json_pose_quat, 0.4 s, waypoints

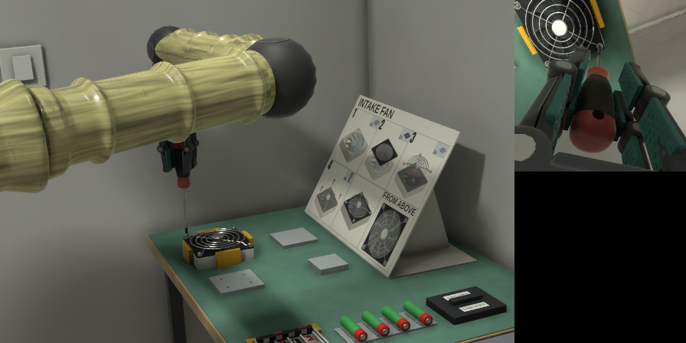R 697 254 199, 1 1 -100, -60 80 1, 31. Base. Camera -109 -1119 631, 57 78 -28, 80 -60 -6
{"arm": {"position": [0.697, 0.254, 0.199], "rotation": [0.004, -0.315, 0.949, 0.004], "gripper": 0.031}, "base": [0.000, 0.000, 0.000]}

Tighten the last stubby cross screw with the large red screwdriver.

{"arm": {"position": [0.696, 0.257, 0.198], "rotation": [-0.002, 0.092, 0.996, 0.001], "gripper": 0.000}}
